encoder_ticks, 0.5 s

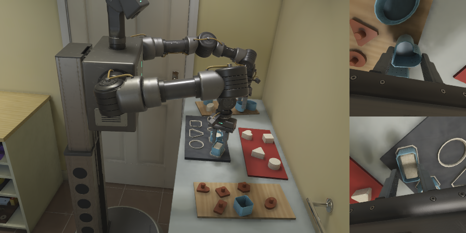R joints 101 3 -112 97 -67 9 122, 486 -30 934, 0 0 -100, -88 47 1, 40. L joints 95 20 -131 39 -67 32 -57, 677 390 919, 0 0 -100, 15 -99 0, 55. Torso joints 755. Base. Camera 233 -1112 1647, 4 88 -48, 100 -2 5
3200,2077,774,3150,1282,2149,3438,40,3132,2279,559,2496,1288,2416,1399,55,755,0,0,2048

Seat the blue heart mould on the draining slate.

3235,2163,753,3187,1291,2168,3348,40,3202,2362,705,2777,1209,2259,1613,54,755,0,0,2048
